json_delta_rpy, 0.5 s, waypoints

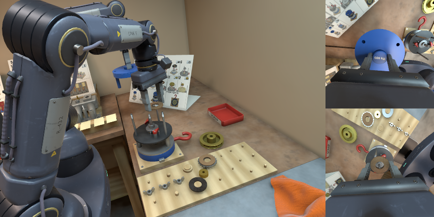R 404 45 238, 0 -1 -100, -85 -53 0, 54. L 372 346 313, 0 0 -100, 0 -100 0, 43. Base. Camera 300 -563 525, 19 87 -45, 95 -28 -16

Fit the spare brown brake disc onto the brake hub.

{"right": {"position": {"x": -20.1, "y": 41.6, "z": -68.3}, "rotation": {"roll": 0.2, "pitch": 0.2, "yaw": -9.9}, "grip": 0.40}, "left": {"position": {"x": 0.0, "y": 0.2, "z": 1.4}, "grip": 0.30}, "base": {"forward": -0.1, "left": -0.1, "turn_left": 0.0}}
